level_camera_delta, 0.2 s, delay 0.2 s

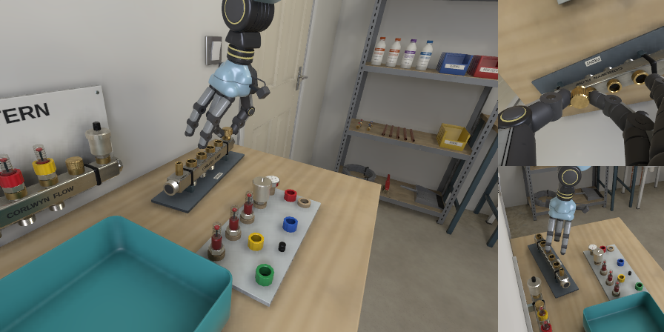R -41 233 669, -13 98 15, -74 0 -67, 22, tips 0 -25 175, 30 95 176, 0 20 177, -30 95 176. Camera 378, 3 45 89, 100 -7 0

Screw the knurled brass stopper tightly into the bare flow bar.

R472518560501514500485t500513496i500500500m500480491r500500500
